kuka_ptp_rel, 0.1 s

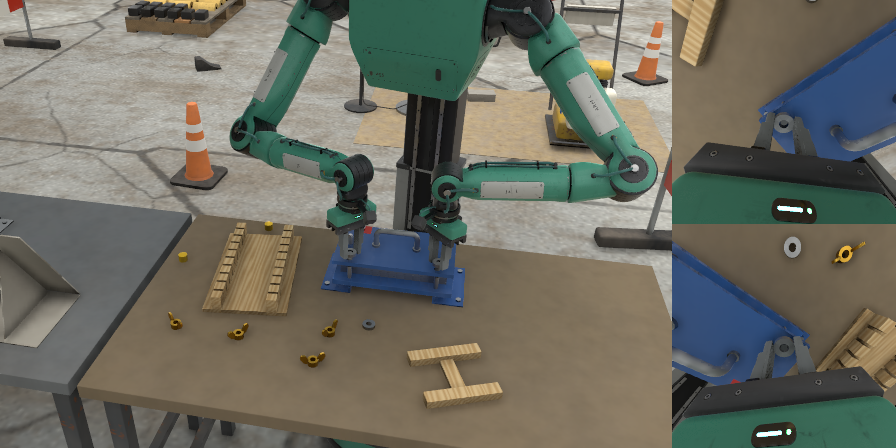R joints 29 20 -67 107 34 -99 10, 403 -24 971, 0 0 -100, 86 -51 0, 29. L joints 32 46 -76 122 41 -85 43, 349 177 970, 0 0 -100, -50 -86 0, 27. Torso joints 910. Base. Camera 1626 506 1879, -77 -36 -53, -43 90 1

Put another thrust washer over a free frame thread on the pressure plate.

R: PTP_REL {A1 -0.10, A2 0.05, A3 -0.07, A4 -0.19, A5 -0.11, A6 0.27, A7 -0.09}
R: GRIP(0.0)
L: GRIP(0.4)
